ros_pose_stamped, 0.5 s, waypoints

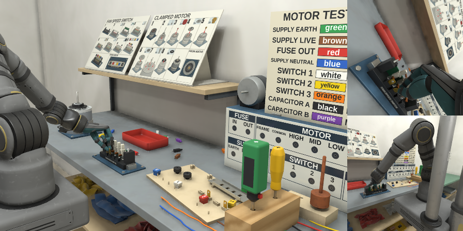R 392 208 60, 28 -33 -90, 95 -5 32, 0, tips 13 34 104, 14 44 106, 5 37 56. Base. Camera -135 -810 442, 61 76 -23, 78 -63 0
pose: {position: {x: 0.3917, y: 0.2080, z: 0.0595}, orientation: {x: 0.723, y: 0.654, z: -0.005, w: 0.222}}
gripper: {position: 0.0000}
thumb: {thumb_x: 0.0127, thumb_y: 0.0338, thumb_z: 0.1043}
index: {index_x: 0.0138, index_y: 0.0437, index_z: 0.1056}
middle: {middle_x: 0.0054, middle_y: 0.0375, middle_z: 0.0556}
base: {forward: 0.0000, left: 0.0000, turn_left: 0.000}

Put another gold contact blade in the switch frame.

pose: {position: {x: 0.3915, y: 0.2079, z: 0.0580}, orientation: {x: 0.723, y: 0.654, z: -0.003, w: 0.222}}
thumb: {thumb_x: 0.0136, thumb_y: 0.0396, thumb_z: 0.1026}
index: {index_x: 0.0148, index_y: 0.0386, index_z: 0.1042}
middle: {middle_x: 0.0054, middle_y: 0.0375, middle_z: 0.0555}
base: {forward: 0.0000, left: 0.0002, turn_left: 0.000}
